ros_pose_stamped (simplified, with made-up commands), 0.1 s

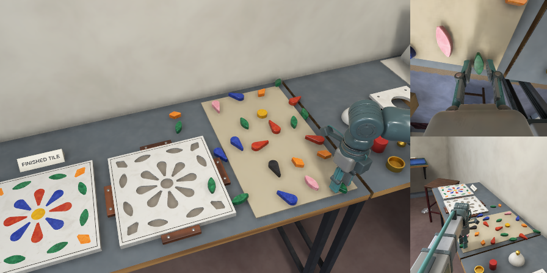R 474 485 27, 0 0 -100, 6 -100 0, 32. Base. Camera 117 1047 780, 65 -30 -70, -46 -89 -4
pose: {position: {x: 0.4738, y: 0.4850, z: 0.0270}, orientation: {x: -1.000, y: -0.031, z: -0.001, w: 0.000}}
gripper: {position: 0.0320}
base: {forward: 0.0000, left: 0.0000, turn_left: 0.000}

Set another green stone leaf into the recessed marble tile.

pose: {position: {x: 0.4738, y: 0.4850, z: 0.0271}, orientation: {x: -1.000, y: -0.031, z: -0.001, w: 0.000}}
gripper: {position: 0.0130}
